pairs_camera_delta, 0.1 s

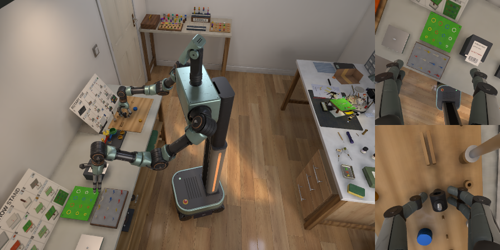R -517 -79 1876, -8 74 67, -95 -26 17, 38, tips 0 -28 146, 12 27 146, -12 27 146. L -484 282 1212, -29 68 67, -24 -73 64, 126, tips 0 75 145, 12 -74 147, -12 -74 147. Base. Camera 1384, 0 -66 -75

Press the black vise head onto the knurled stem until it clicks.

R: position x=+1 y=+0 z=+0 grip=+1 thumb thumb_x=+0 thumb_y=+0 thumb_z=+0 index index_x=+0 index_y=-1 index_z=+0 middle middle_x=+0 middle_y=-1 middle_z=+0 | L: position x=+0 y=+0 z=+0 | base forward=+0 left=+0 turn_left=+0.0
